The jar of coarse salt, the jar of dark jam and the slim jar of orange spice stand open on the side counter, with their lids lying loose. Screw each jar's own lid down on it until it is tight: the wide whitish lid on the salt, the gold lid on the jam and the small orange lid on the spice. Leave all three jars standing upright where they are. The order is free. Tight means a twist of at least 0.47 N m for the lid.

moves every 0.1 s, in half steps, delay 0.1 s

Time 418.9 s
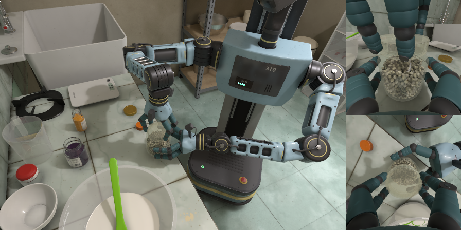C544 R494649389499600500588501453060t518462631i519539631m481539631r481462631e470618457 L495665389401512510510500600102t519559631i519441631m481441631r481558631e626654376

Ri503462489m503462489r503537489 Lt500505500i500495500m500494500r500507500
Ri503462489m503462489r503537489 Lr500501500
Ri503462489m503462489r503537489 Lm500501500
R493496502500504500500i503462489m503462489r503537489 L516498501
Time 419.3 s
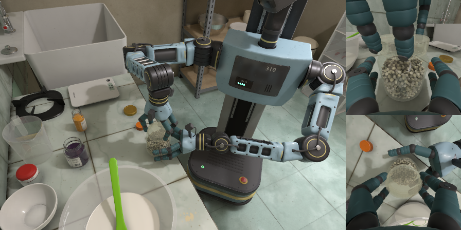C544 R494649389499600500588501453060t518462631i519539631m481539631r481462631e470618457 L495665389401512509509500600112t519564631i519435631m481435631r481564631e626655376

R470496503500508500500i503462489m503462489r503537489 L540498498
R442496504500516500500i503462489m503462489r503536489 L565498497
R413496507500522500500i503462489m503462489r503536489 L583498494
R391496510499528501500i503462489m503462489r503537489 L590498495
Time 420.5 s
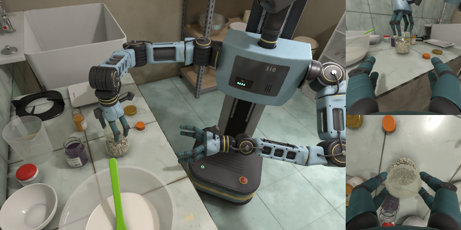C544 R455655392500600500566501425060t519462631i519539631m481539631r481462631e469619464 L516665387401512509509500600112t519564631i519435631m481436631r481564631e647657373

Ri503462488m503462489r503537489
Ri503462488m503462489r503537489
Ri503462488m503462489r503537489
Ri503462489m503462489r503537489
Ri503462489m503462489r503537489
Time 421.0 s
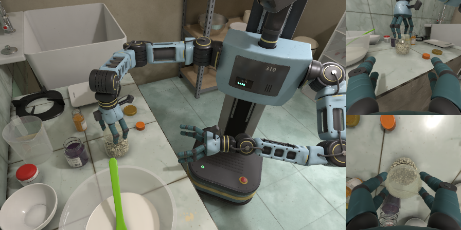C544 R455656392499600500566500425060t519462631i519539631m481539631r481462631e469620465 L516665387401512509509500600112t519564631i519435631m481436631r481564631e647657373

R503500500t499519497i502471493m502471493r502528493 Lt500493500i500506500m500506500r500494500
Rt500506500i501490499m501490499r501510499 Lt500487500i500512500m500512500r500488500
Rt500499500i500501500m500501500r500499500 Lt500488500i500512500m500512500r500488500
Rt500497500i500503500m500503500r500497500 Lt500488500i500511500m500511500r500488500
Rt500495500i500505500m500505500r500496500 Lt500488500i500511500m500511500r500488500
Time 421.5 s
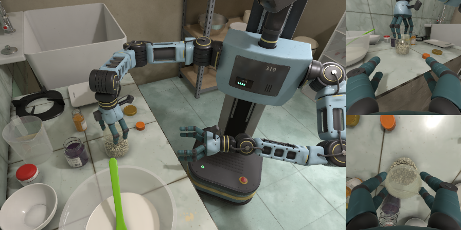C544 R455656392499600500566500425065t519460631i519541631m481541631r481459631e469620465 L516665387401512509509500600086t519550631i519448631m481448631r481552631e647657373

R501498501t500486500i500514500m500514500r500486500 Lt500495500i500511500m500511500r500489500
Rt500486500m500512500r500485500 Lt500495500i500504500m500504500r500495500
Rt500492500i500508500m500508500r500490500 Lt500497500i500504500m500504500r500496500
Rt500499500i500502500m500502500r500497500 Li500503500m500503500r500496500
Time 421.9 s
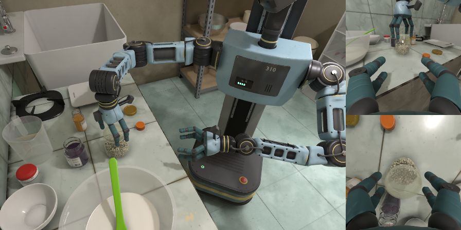C544 R455656392499600500566500425090t519446631i519553631m481552631r481446631e469620465 L516665387401512509509500600070t519542631i519456631m481456631r481543631e647657373

Rr500501500 Lt500490500i500516499m500516499r500484499
Lt500497500i500504500m500504500r500496500
Lt500501500i500499500m500499500r500502500
hold
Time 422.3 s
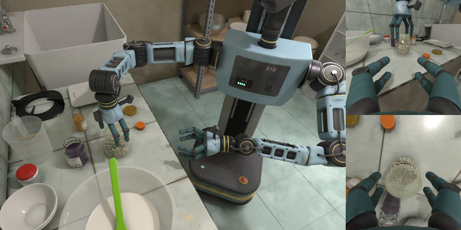C544 R455656392499600500566500425089t519447631i519553631m481552631r481447631e469620465 L516665387401512509509500600058t519538631i519463631m481463631r481536631e647657373

hold
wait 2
R503494503 L499500501
R505476507 L480500504
R505458515499494501500 L464500508
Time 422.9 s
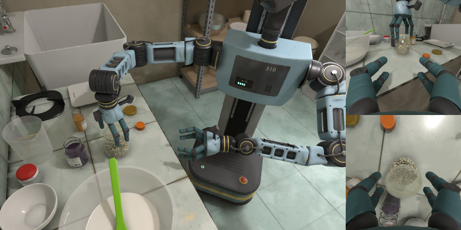C544 R455656392499600500566500425089t519447631i519553631m481552631r481447631e469620465 L516665387401512509509500600064t519540631i519460631m481460631r481540631e646657373

R509464538500458500500 L466498507
R515482562500418500500 L480498504
R523506580500388500500 L493498502499498501500
R530522586501376501500
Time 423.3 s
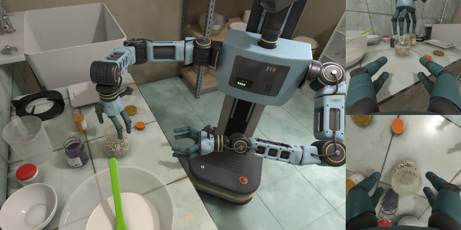C544 R456652398499600499584500445089t519447631i519553631m481552631r481447631e469618473 L511665388401512509509500600065t519540631i519460631m481460631r481540631e641658374

R540534584503370500500 L501498501
R548542578503370500500
R556548569503370500500
R563552565503370500500
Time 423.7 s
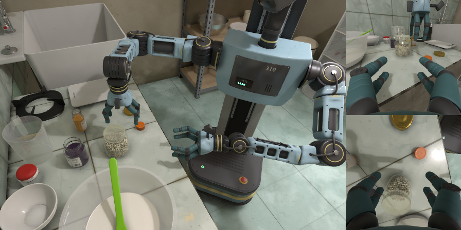C544 R462657412499600499599501515089t519447631i519553631m481552631r481447631e471617488 L511665388401511509509500600065t519540631i519459631m481460631r481540631e641658374

R562550556501380499500
R558546547501394499500e515492549
R540530530501428499500e512498532
R522516517
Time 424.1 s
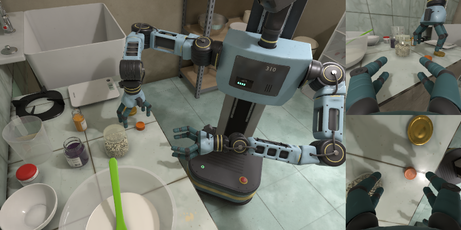C544 R472666420499600499568501573089t519447631i519553631m481552631r481447631e474615498 L511665388401511509509500600065t519540631i519459631m481460631r481540631e641658374

hold
hold
hold
hold
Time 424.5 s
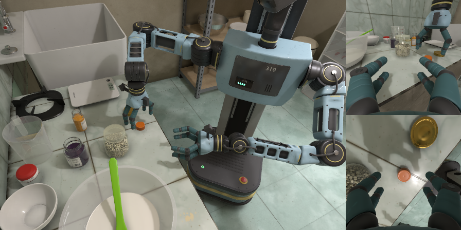C544 R473667422499600500560501580089t519447631i519553631m481552631r481447631e474615498 L511665388401512509509500600065t519540631i519460631m481460631r481540631e641658374

hold
R504520501t499511500i500488500m500488500r500512500
R504542501
R504560501t500511500i500489500m500489500r500511500
R504564501t500511500i500489500m500489500r500511500
R504546501t500511500i500488500m500488500r500512500
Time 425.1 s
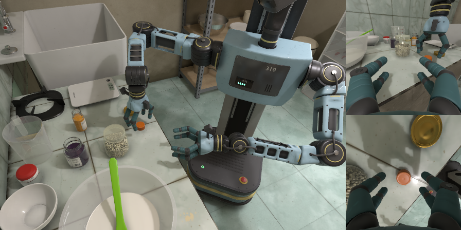C544 R474674422500600500560500580066t518459631i519542631m481541631r481458631e474615498 L511665388401512509509500600065t519540631i519459631m481460631r481540631e641658374

R503524503t500511500i500488500m500488500r500512500
Rt500503499i500495499m500495499r500505499
Rt500512497i500482496m500482496r500518496
Rt500504499i500494499m500494499r500506499
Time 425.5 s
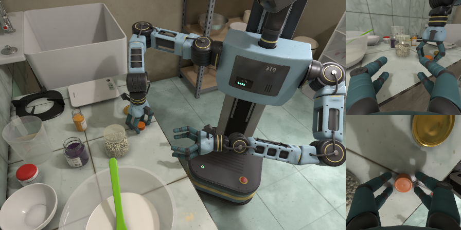C544 R474679422500600500560501580045t518470631i519531631m481530631r481470631e474615498 L511665388401512509509500600065t519540631i519459631m481460631r481540631e641658374

Rt500511498i500484496m500484496r500516496
Rt500507502i500494502m500494502r500506502
Rt500509502i500493502m500493502r500507502
Rt500501500i500497500m500497500r500504500
